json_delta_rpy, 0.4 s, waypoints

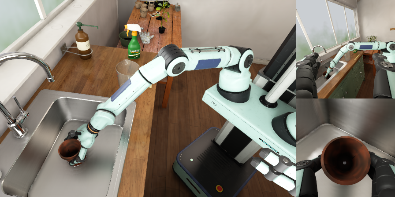R 900 -429 789, 65 -16 -74, -23 -97 0, 70, tips 0 -49 176, 15 43 178, -15 44 178. L 545 122 1299, -10 -99 -7, -98 11 -13, 152, tips 0 92 177, 15 -91 178, -15 -91 178. Camera 910 69 1615, -47 -50 -73, -78 62 8

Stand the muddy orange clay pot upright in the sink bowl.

{"right": {"position": {"x": -0.5, "y": -0.5, "z": 0.9}, "rotation": {"roll": 0.2, "pitch": 0.1, "yaw": 0.0}, "grip": 0.47, "thumb": {"thumb_x": 0.0, "thumb_y": -1.1, "thumb_z": 0.0}, "index": {"index_x": 0.0, "index_y": 1.1, "index_z": 0.0}, "middle": {"middle_x": 0.0, "middle_y": 1.1, "middle_z": 0.0}}, "left": {"position": {"x": 0.2, "y": -0.4, "z": 0.0}}}
